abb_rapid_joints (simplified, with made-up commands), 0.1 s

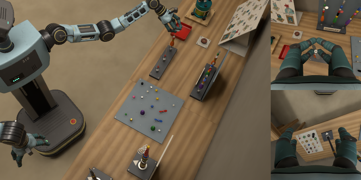R joints 129 33 -110 81 -59 98 134, 499 -172 1132, 0 0 -100, 0 100 0, 112, tips 19 -66 131, 19 66 131, -19 66 131, -19 -66 131. L joints 30 59 55 54 33 -79 52, 378 835 1026, 67 37 -65, 49 -87 0, 0, tips 19 8 131, 19 -6 130, -19 -11 132, -19 11 132. Torso joints 661. Base. Camera 966 -86 2239, -32 34 -88, 66 75 5
T_ROB_R: MoveAbsJ [129.3,33.2,-110.3,80.7,-58.7,98.0,133.9], v10, fine, tool0;
T_ROB_R: g_MoveTo 111.7;
T_ROB_R: Set_thumb [18.6,-65.8,131.2];
T_ROB_R: Set_index [18.6,65.7,131.2];
T_ROB_R: Set_middle [-18.6,65.7,131.2];
T_ROB_R: Set_ring [-18.6,-65.7,131.2];
T_ROB_L: MoveAbsJ [29.9,59.2,55.0,54.3,33.4,-79.0,52.0], v10, fine, tool0;
T_ROB_L: g_MoveTo 0.0;
T_ROB_L: Set_thumb [18.6,7.5,130.6];
T_ROB_L: Set_index [18.6,-5.8,130.3];
T_ROB_L: Set_middle [-18.6,-11.1,131.5];
T_ROB_L: Set_ring [-18.6,11.3,131.6];
Set_torso [660.8];
Set_base [0.0,0.0,0.0];

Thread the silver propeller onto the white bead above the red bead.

T_ROB_L: MoveAbsJ [29.5,58.9,55.5,54.3,33.4,-78.8,51.7], v20, fine, tool0;
T_ROB_L: Set_thumb [18.6,6.2,130.3];
T_ROB_L: Set_index [18.6,-2.4,128.7];
T_ROB_L: Set_middle [-18.6,-4.2,129.0];
T_ROB_L: Set_ring [-18.6,4.6,129.3];
